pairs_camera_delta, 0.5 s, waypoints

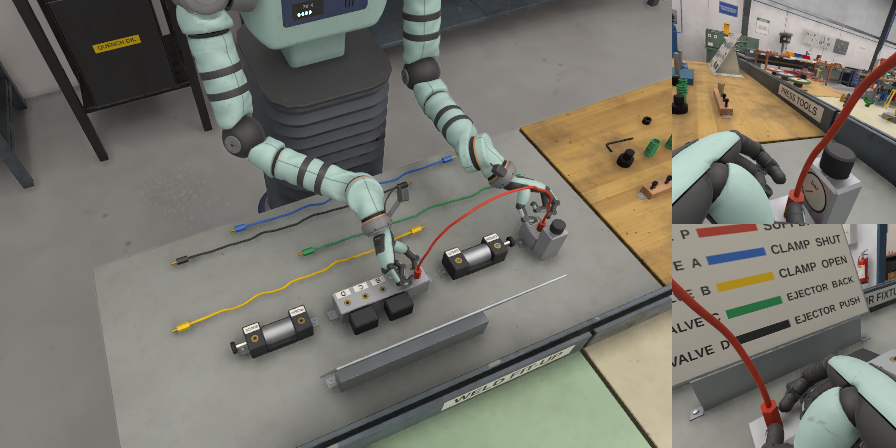R 163 105 1071, 79 57 25, -38 76 -53, 7, tips 14 24 91, 15 51 92, 5 38 53. L 441 -6 1125, 25 97 -3, -96 24 -15, 12, tips 14 -22 92, 14 -56 92, 5 -36 60. Base. Camera 969, -2 -60 -80

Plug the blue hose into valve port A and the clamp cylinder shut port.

R: position x=-83 y=-44 z=+15 rotation rx=-0.6 ry=-26.2 rz=+7.9 grip=+7 thumb thumb_x=+0 thumb_y=-5 thumb_z=+0 index index_x=-1 index_y=+7 index_z=+0 middle middle_x=+0 middle_y=-1 middle_z=+9 | L: position x=-35 y=-70 z=+37 rotation rx=+24.7 ry=+19.3 rz=+5.9 grip=-1 thumb thumb_x=+0 thumb_y=-1 thumb_z=-1 index index_x=+0 index_y=+0 index_z=+0 middle middle_x=+0 middle_y=+0 middle_z=+2 | base forward=+0 left=+0 turn_left=+0.0
